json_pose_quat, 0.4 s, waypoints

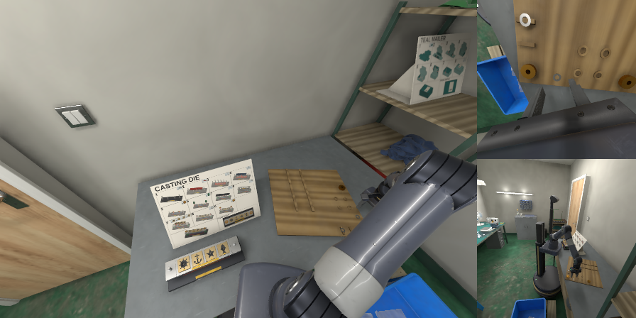R 461 -365 65, -1 1 -100, 86 51 0, 50. Base. Head 9 45. Camera 22 164 765, 70 11 -71, 16 -99 0
{"arm": {"position": [0.461, -0.365, 0.065], "rotation": [0.005, -0.494, -0.869, -0.003], "gripper": 0.050}, "base": [0.000, 0.000, 0.000], "head": [0.156, 0.785]}

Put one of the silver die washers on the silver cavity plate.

{"arm": {"position": [0.461, -0.364, 0.060], "rotation": [0.002, -0.494, -0.869, -0.001]}, "head": [0.157, 0.785]}
